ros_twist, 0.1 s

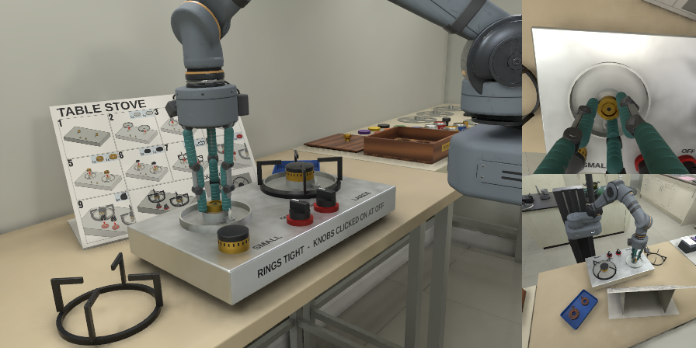R 483 344 104, 0 1 -100, 72 -70 0, 32. Camera -94 811 356, 68 -69 -27, -72 -69 -5

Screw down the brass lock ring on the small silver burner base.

twist: {linear: {x: 0.000, y: 0.000, z: 0.000}, angular: {x: 0.00, y: 0.00, z: 0.00}}
gripper: {position: 0.047}
